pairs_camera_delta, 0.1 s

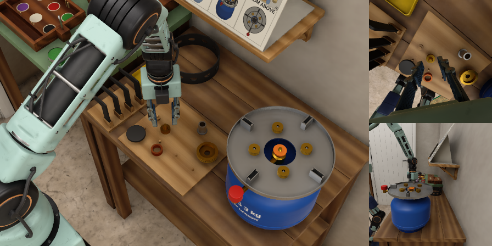R -54 -14 1402, 2 57 82, 100 -9 4, 40. Camera 1214, -2 -57 -82

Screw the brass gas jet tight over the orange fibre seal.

position x=+0 y=+9 z=+14
